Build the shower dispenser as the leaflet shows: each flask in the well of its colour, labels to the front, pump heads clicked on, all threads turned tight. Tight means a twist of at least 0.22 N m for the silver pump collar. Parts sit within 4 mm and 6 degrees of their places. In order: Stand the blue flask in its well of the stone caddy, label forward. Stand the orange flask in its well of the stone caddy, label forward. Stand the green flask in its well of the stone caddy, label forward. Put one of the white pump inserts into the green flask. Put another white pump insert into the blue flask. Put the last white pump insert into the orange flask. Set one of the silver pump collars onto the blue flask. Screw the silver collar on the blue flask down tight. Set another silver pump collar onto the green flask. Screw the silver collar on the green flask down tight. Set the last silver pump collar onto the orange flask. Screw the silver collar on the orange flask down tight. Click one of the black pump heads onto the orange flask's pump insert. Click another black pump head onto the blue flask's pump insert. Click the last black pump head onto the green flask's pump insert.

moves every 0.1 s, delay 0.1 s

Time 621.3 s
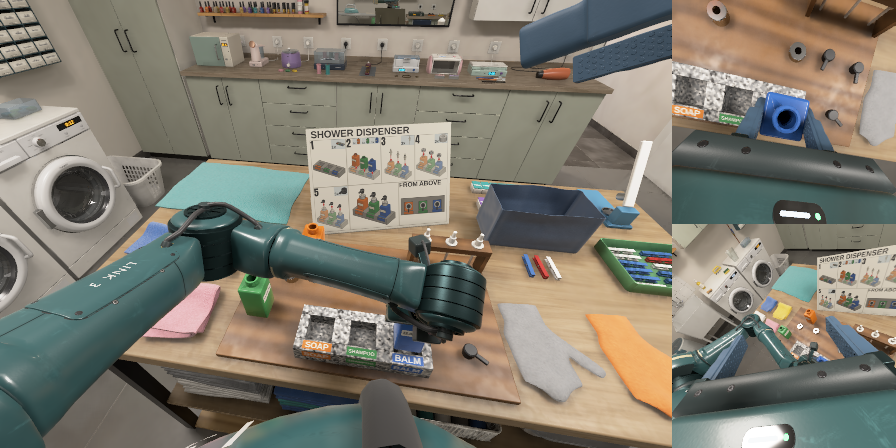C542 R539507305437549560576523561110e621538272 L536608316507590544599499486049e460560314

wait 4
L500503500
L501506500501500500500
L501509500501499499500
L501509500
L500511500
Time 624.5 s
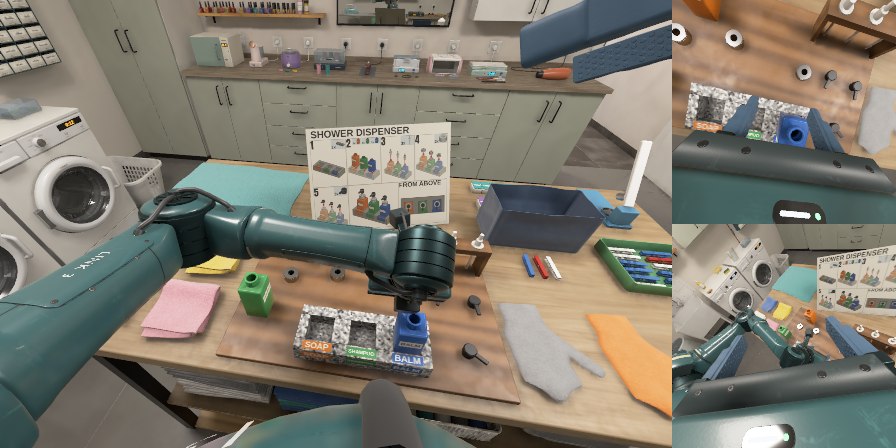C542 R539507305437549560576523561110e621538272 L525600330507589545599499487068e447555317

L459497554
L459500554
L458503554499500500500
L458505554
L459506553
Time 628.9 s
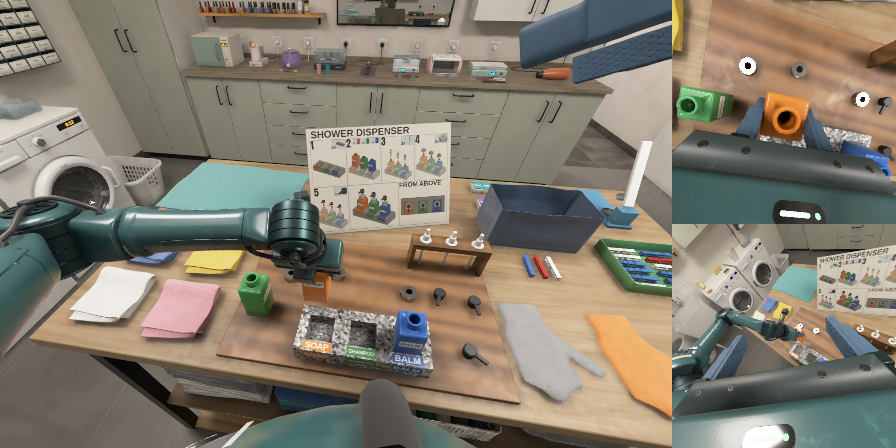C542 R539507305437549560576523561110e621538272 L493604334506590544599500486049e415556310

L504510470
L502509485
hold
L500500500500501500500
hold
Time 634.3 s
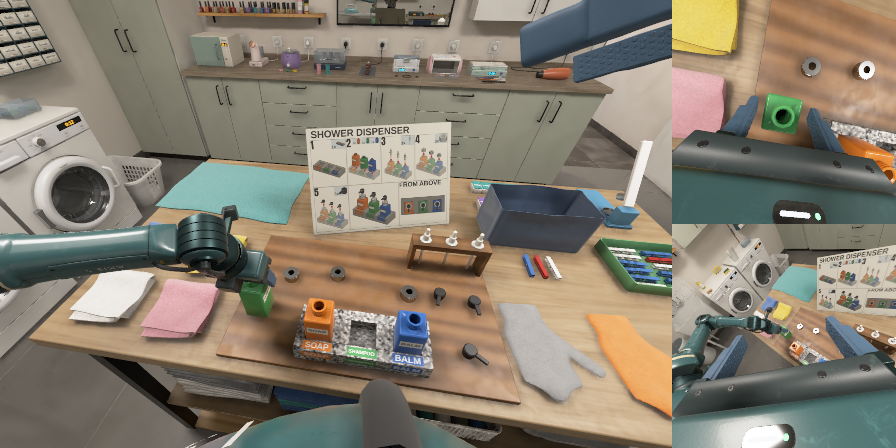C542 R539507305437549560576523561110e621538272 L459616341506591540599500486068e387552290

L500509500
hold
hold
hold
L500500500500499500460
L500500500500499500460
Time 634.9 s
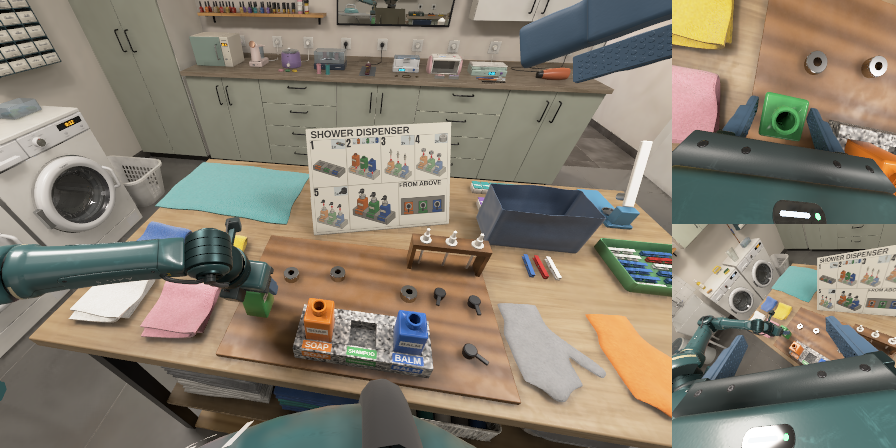C542 R539507305437549560576523561110e621538272 L459621341506591540599499486068e388554290

L500500500500500500460
L500500500500500500460
L500500500500500500460
L500500500500500500490
L500493500500501500490
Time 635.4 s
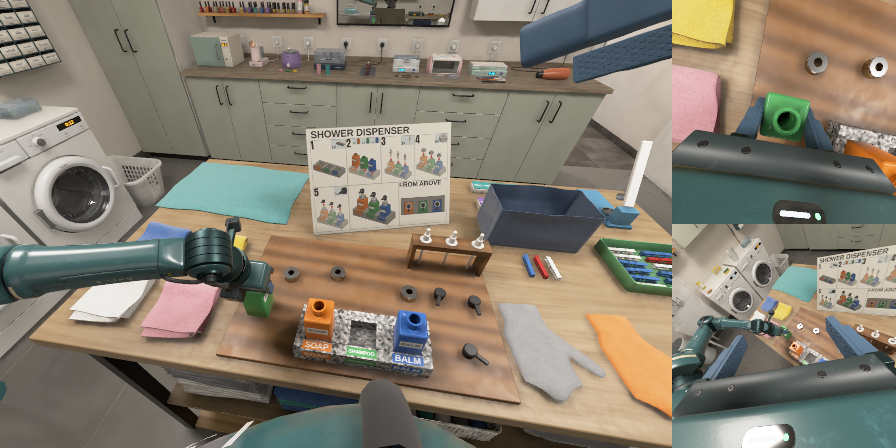C542 R539507305437549560576523561110e621538272 L459621341506591540599500486050e388554290

L501481500500503500490
L508465498501511500500
L517452494500522500500
L529446490500530500500
L539448486500533499500e507481513
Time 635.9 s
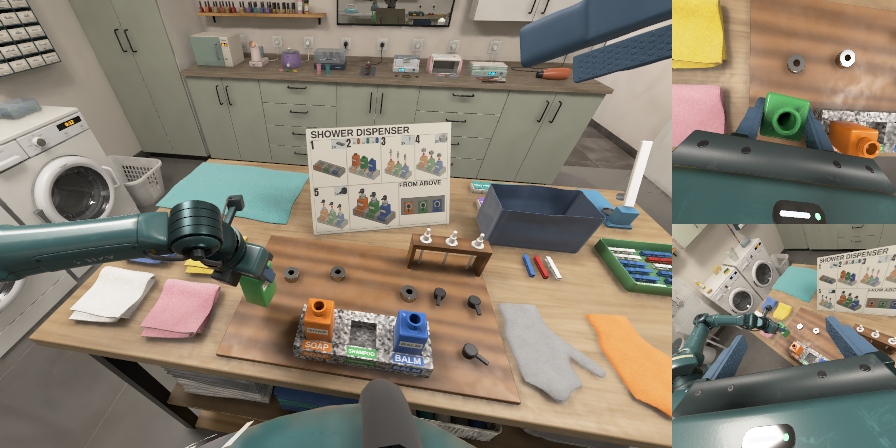C542 R539507305437549560576523561110e621538272 L464604339514591538594500465050e386550290

L548455482500534499500e516485521
L553462479500534500500e524488527
L558472477500534500500e532493531
L561482476500534499500e539496532
L561497476500534499500e543502530
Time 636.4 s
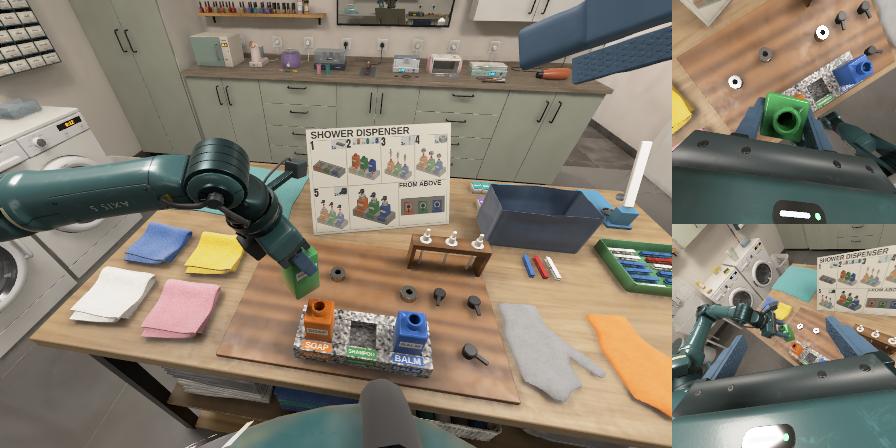C542 R539507305437549560576523561110e621538272 L491585329534591523556500417050e396543301

L558513476500533499500
L549531479500533499500
L535546483500533499500
L520549489500527499500
L508540494500518499500
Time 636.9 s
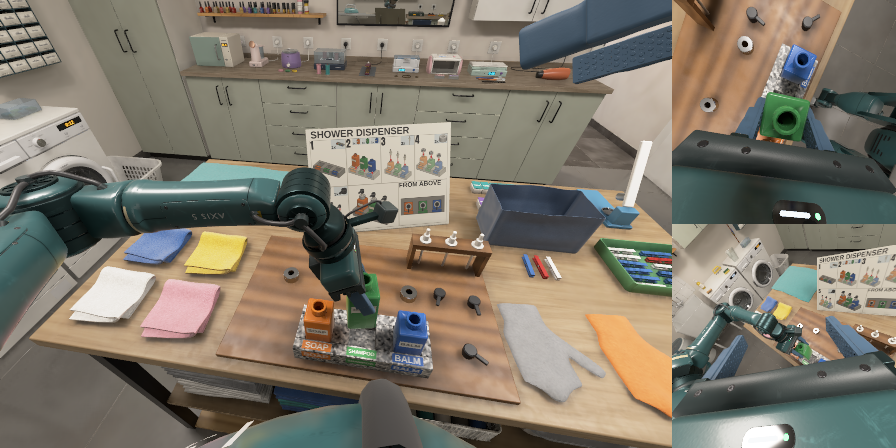C542 R539507305437549560576523561110e621538272 L516601317541591498495499400050e419552313

L502526498500509499500
hold
L500503500500501500500
hold
hold
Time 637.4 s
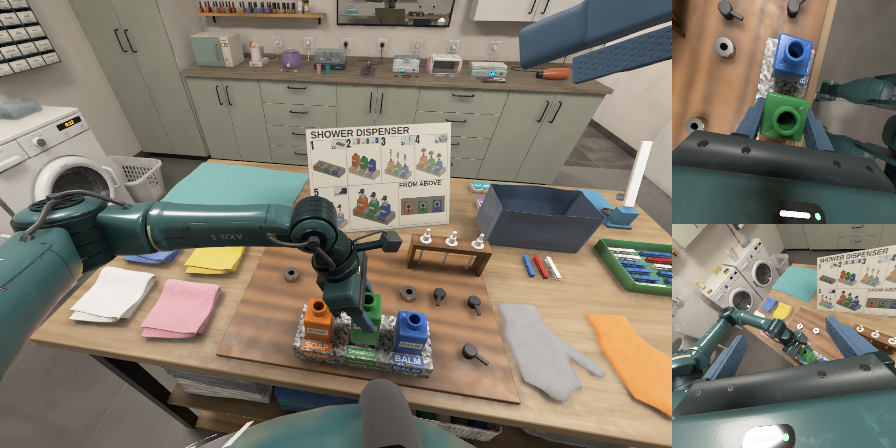C542 R539507305437549560576523561110e621538272 L517607317541591494486500401050e420556312

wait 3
L499503502501500500500
L499507503501501501500
L499509502
L500510500
L500512499
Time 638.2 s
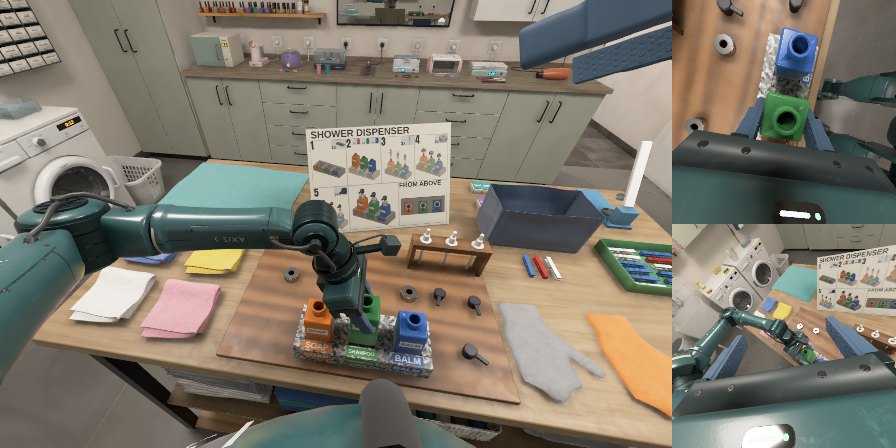C542 R539507305437549560576523561110e621538272 L517610318540591494486500401050e420556312

L500515500
L500516500
L500515500
L500509500
hold
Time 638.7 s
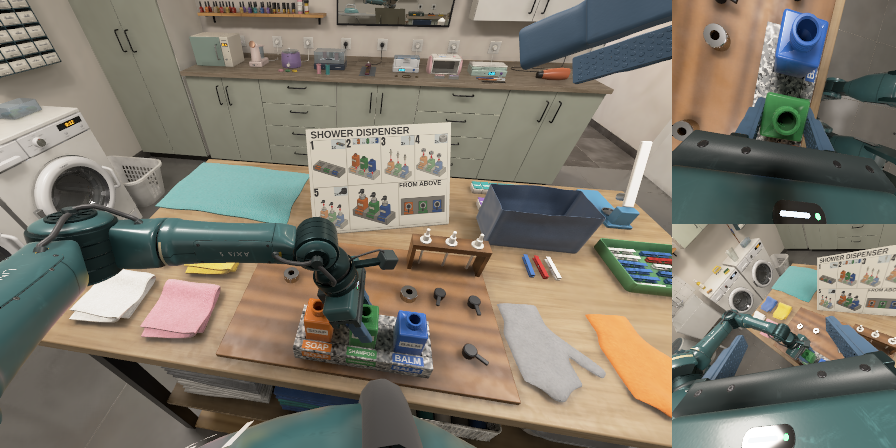C542 R539507305437549560576523561110e621538272 L517618318540591494486500401050e420560311

hold
R503510507499501498460 L500501500500500500518
R507521515498503497460
R511534525496505495460 L500500500
R515543531495507493460 L501497500
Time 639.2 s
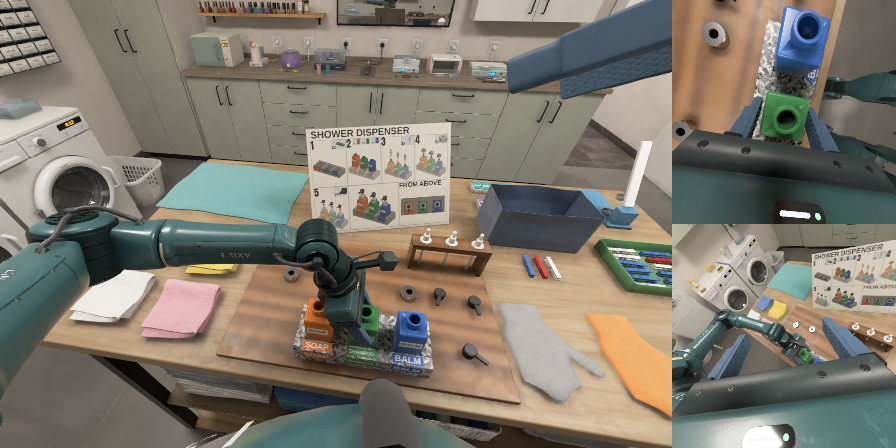C542 R541513309440552561578521559097e622541270 L517618318540592494486500401063e421560311

R517549535495508492460 L500488500
R517551536494508492460 L499478500e499486504
R518551536494509492460 L496471502500499500500
R518551536494509492500 L490470503500496500500
R517551536493508493500 L474472506500487500500
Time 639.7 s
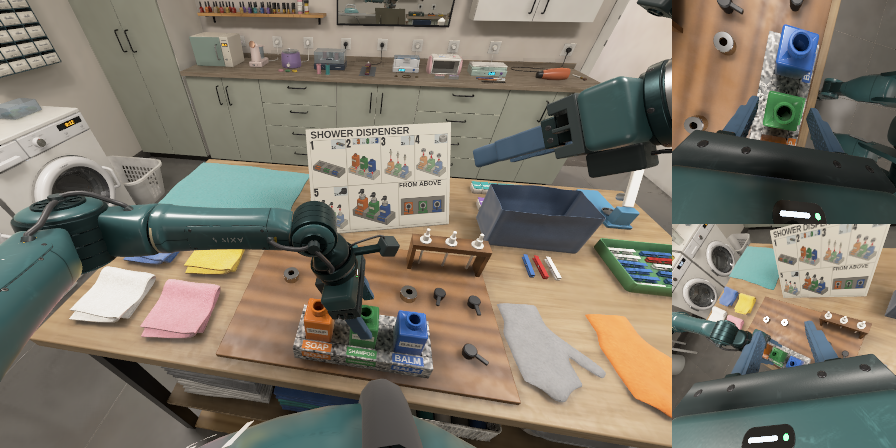C542 R550539327457566562588515545052e623551266 L516609318540591495487500401068e419556312

R517551536493508493500 L458474510500477500500
R517550536493509493500 L447477513500472500500
R517550536493509493500 L443479514500470500500
R516551535492508494500 L441481515500469500500
R517551535492508494500 L440482515500469500500
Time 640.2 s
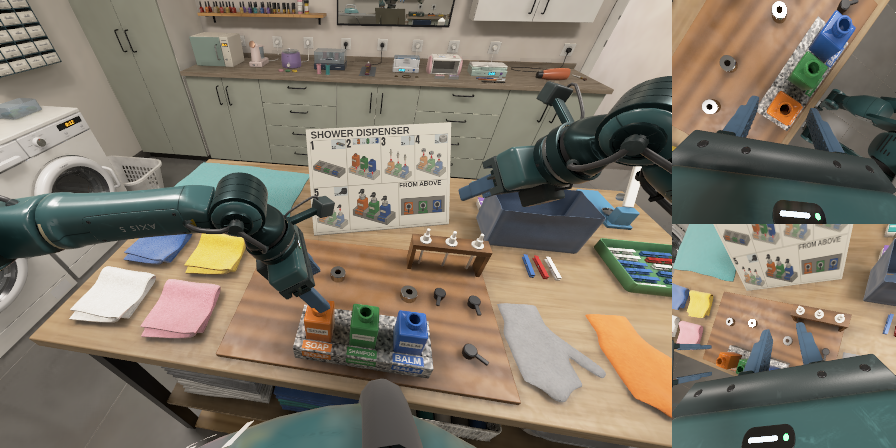C542 R559566346475578557595509530034e620558268 L492596324539591513531500405068e399548303

R517551535492509494500 L439483514500469501500
R516551535493509494500 L439483514500469501500
R515549533493508495500 L439484514500469500500
R514546531493507495500 L438485514500470500500
R511537524495506497500 L439487513500470501500
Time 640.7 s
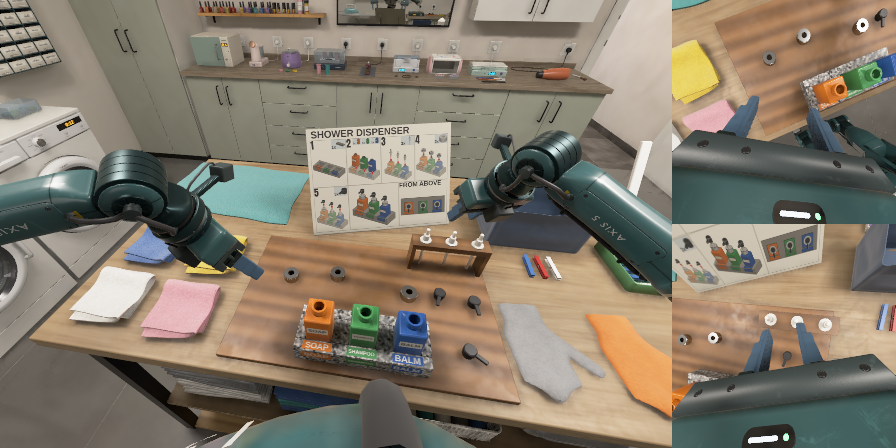C542 R567593363491588547599502516034e612564275 L459587331527591533577500437068e379541281

R507526516497504498500 L442489513500472501500
R504513508 L455494509500480501500
L469498506500488500500
L484500503500494500500
hold
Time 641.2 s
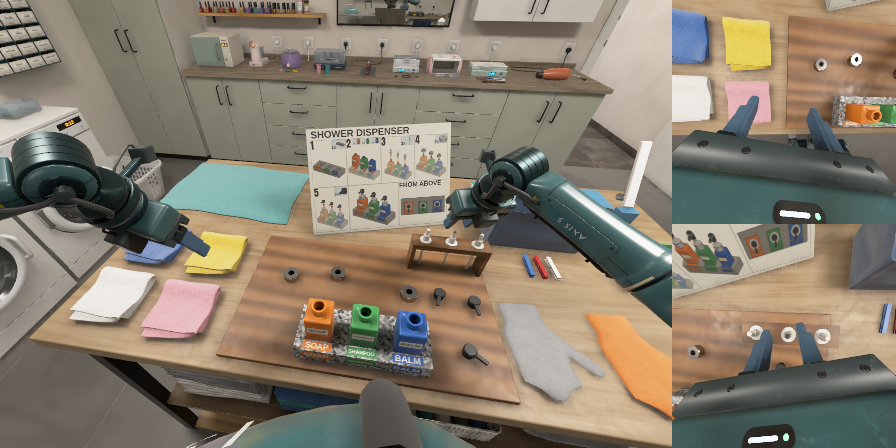C542 R570603369495590544599500511034e606566279 L435583336513591540595500469068e372537265

hold
hold
hold
R501512498
R501525496499500500500
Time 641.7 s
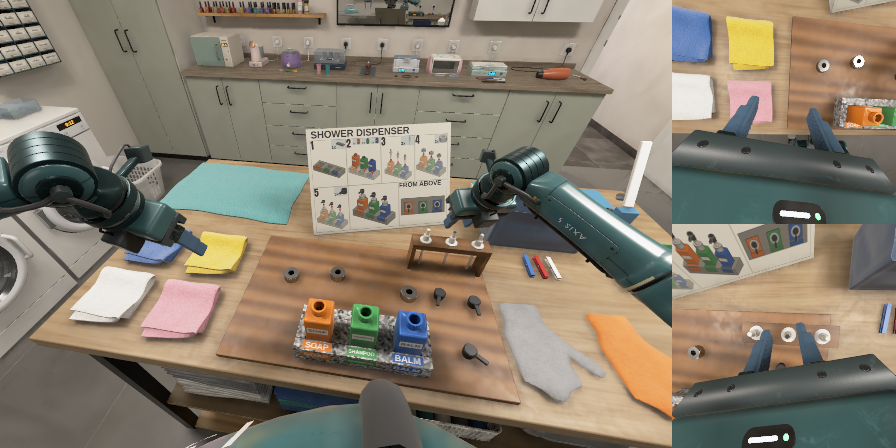C542 R570603369495590544599500511034e606566279 L435583336512591540595500470068e371537264

R501529497
R500522499
R500512500
R500504500
hold
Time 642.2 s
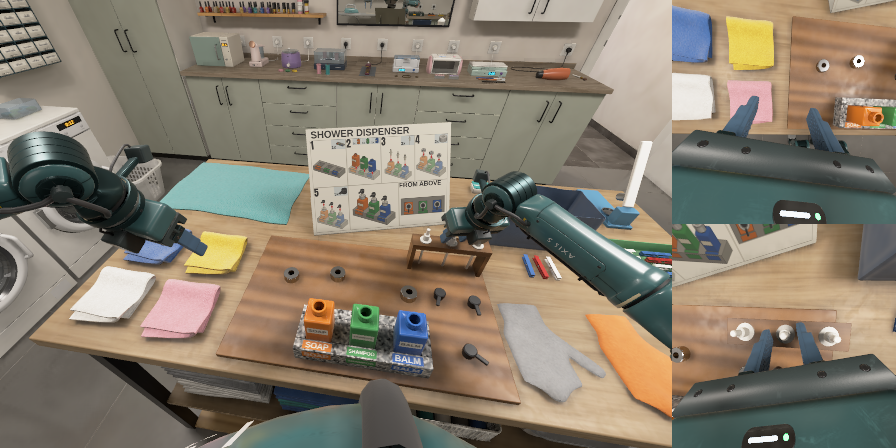C542 R570614368495590543599500511034e606570277 L435583336512591540595500470068e371537264

hold
R500500500500500500466
hold
hold
hold
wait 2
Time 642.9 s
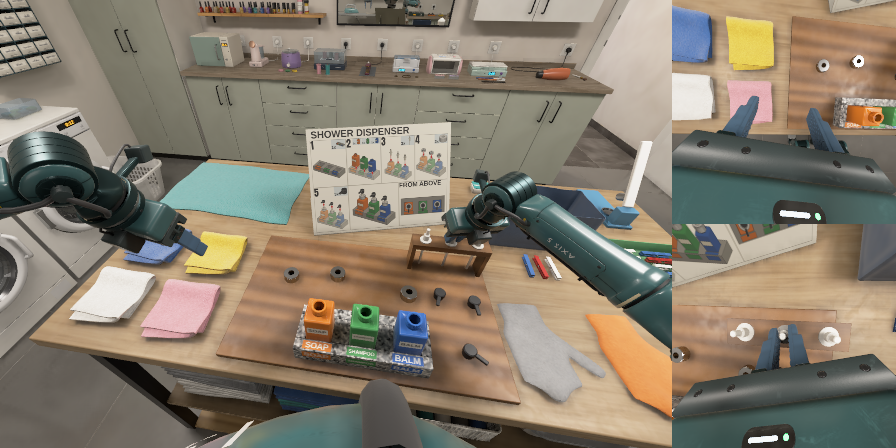C542 R570614368495590543599500511013e606570277 L435583336513591540595500470068e371537264

R500493500
R500482500
R500466500
R500453499
R497451497
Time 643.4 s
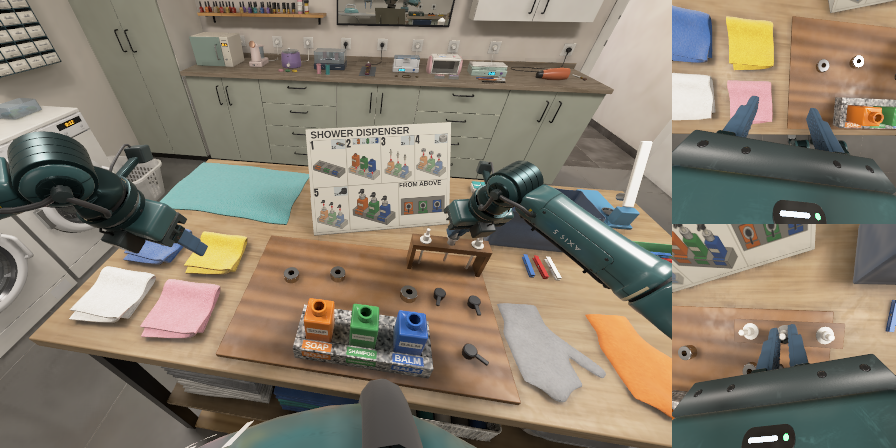C542 R570606368495590543599500511013e607567278 L435583336513591540595500470068e371537264

R492460493
R482472484
R469480472
R458484462
R453488458
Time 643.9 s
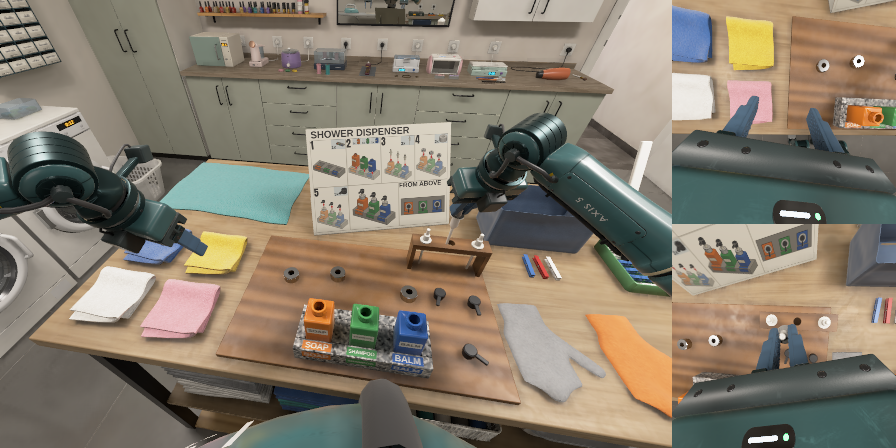C542 R563587361495590543599500511013e608561280 L435583336512591540595500470068e371537264

R452491457500500500500
R451492456
R451493456e485496514
R450494456e484483519
R451496456e484471522
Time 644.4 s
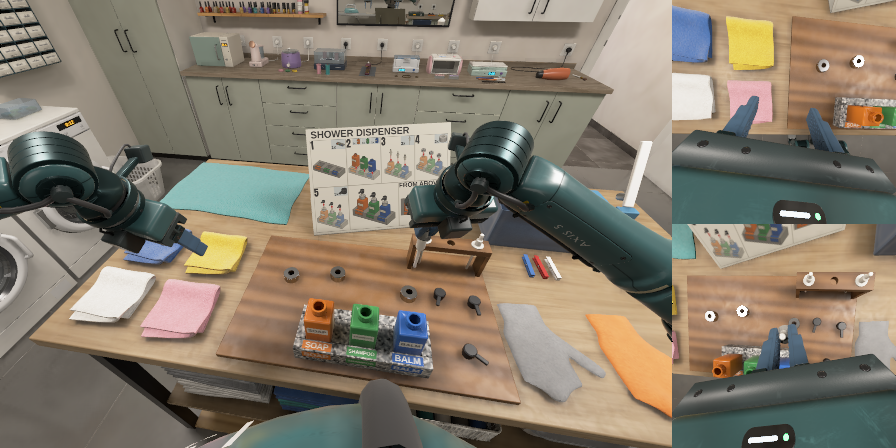C542 R538581338495590544599500511013e602562284 L435583336512591540595500470068e371537264

R452498456e480463524
R459500462e479465521
R469503472e480473516
R481504484e488485509
R492503493e494493504
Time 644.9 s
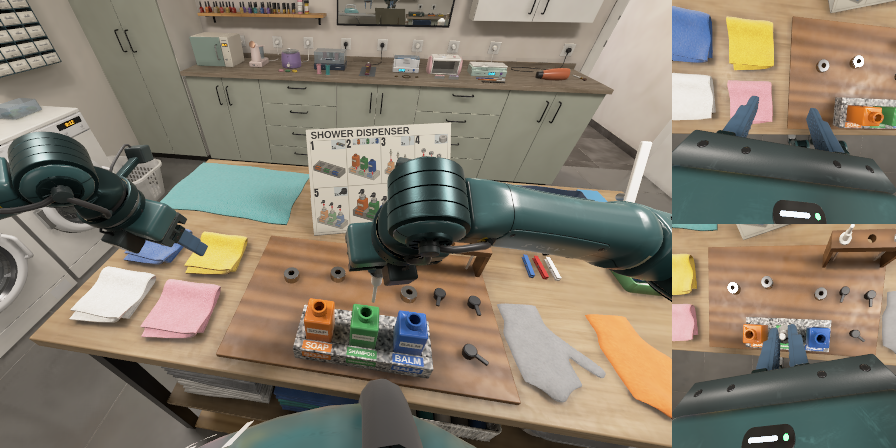C542 R516581319496590544599499511013e592546295 L435583336512591540595500470068e371537264

hold
hold
hold
hold
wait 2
R500513501
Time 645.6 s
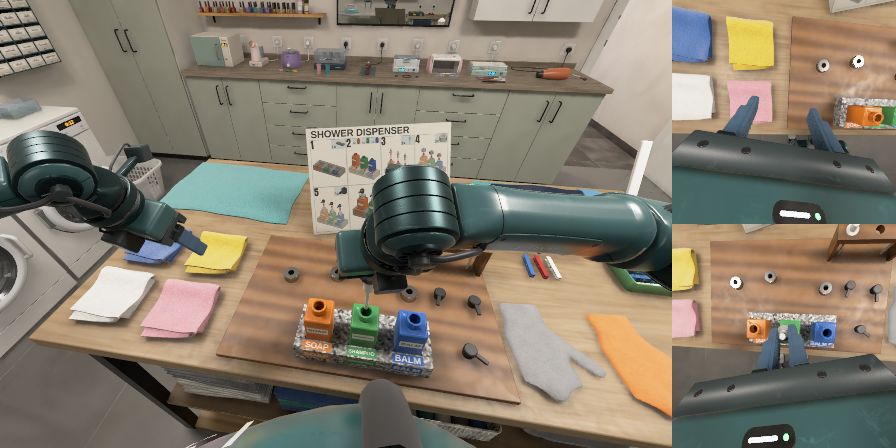C542 R514581317495590543599500511013e591544296 L435582336513591540595500470068e371537264

R501527502
R501537502499500500500
R500539501
R500533500
R500525500
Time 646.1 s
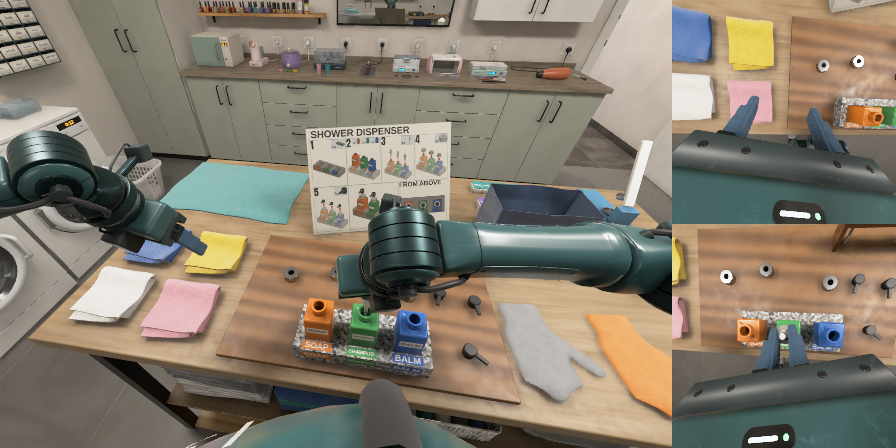C542 R514595317495590543599500511013e592552294 L435583336512591540595500470068e371537264

R500520500
R500517500
R500510500
R500504500
hold
